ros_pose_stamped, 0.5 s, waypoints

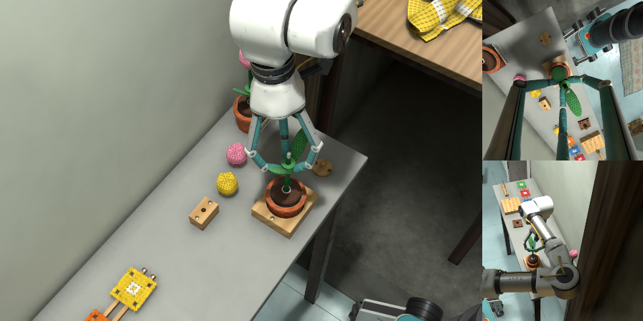R 433 -35 150, -15 3 -99, -45 89 10, 17, tips 0 -12 199, 15 9 199, -13 8 199. Camera 245 423 911, 28 -47 -84, -88 -48 -3
pose: {position: {x: 0.4335, y: -0.0348, z: 0.1499}, orientation: {x: 0.237, y: -0.968, z: -0.033, w: 0.071}}
gripper: {position: 0.0171}
thumb: {thumb_x: 0.0000, thumb_y: -0.0122, thumb_z: 0.1988}
index: {index_x: 0.0151, index_y: 0.0091, index_z: 0.1994}
middle: {middle_x: -0.0125, middle_y: 0.0082, middle_z: 0.1987}

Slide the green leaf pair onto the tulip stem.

pose: {position: {x: 0.4330, y: -0.0338, z: 0.1074}, orientation: {x: 0.237, y: -0.968, z: -0.033, w: 0.070}}
gripper: {position: 0.0023}
thumb: {thumb_x: 0.0010, thumb_y: -0.0022, thumb_z: 0.1958}
index: {index_x: -0.0054, index_y: -0.0005, index_z: 0.1914}
middle: {middle_x: 0.0055, middle_y: 0.0022, middle_z: 0.1927}
